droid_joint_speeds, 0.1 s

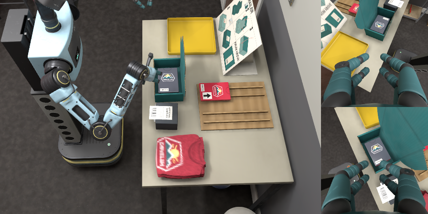R joints 38 33 -25 120 65 -100 78, 468 -104 1035, 27 46 -85, 90 -43 4, 24, tips 19 -20 131, 19 20 131, -19 20 131, -19 -20 131. L joints 71 93 -63 111 121 -71 40, 441 322 1073, 27 -55 -79, -91 -41 -2, 23, tips 19 20 131, 19 -20 131, -19 -20 131, -19 20 131. Torso joints 710. Base. Camera 505 -997 2328, 0 48 -87, 100 -3 -2

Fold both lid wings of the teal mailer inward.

[0.76, -0.18, -0.34, -1.26, 0.10, -0.12, -1.18, 0.78, 0.000, 0.000, 0.000, 0.000, 0.000, 0.000, 0.000, 0.000, 0.000, 0.000, 0.000, 0.000, 0.16, -0.97, 0.01, -0.51, -0.54, -0.37, 0.15, 0.79, 0.000, 0.000, 0.000, 0.000, 0.000, 0.000, 0.000, 0.000, 0.000, 0.000, 0.000, 0.000, 0.000, 0.000, 0.000, 0.00]
